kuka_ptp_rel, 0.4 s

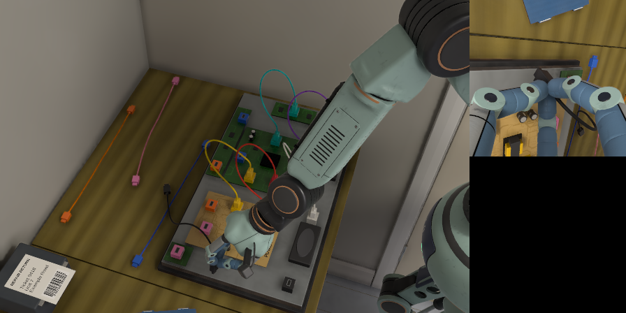R joints -29 29 121 50 -9 -2, 480 251 933, 49 18 -85, 83 -39 40, 0, tips 0 -8 145, 9 3 145, -7 3 145. Torso joints 306. Base. Camera 275 781 1907, 20 -62 -76, -95 -32 0

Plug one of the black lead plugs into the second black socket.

PTP_REL {A1 -0.14, A2 -0.63, A3 1.26, A4 -0.42, A5 -1.22, A6 -1.22}
GRIP(0.0)
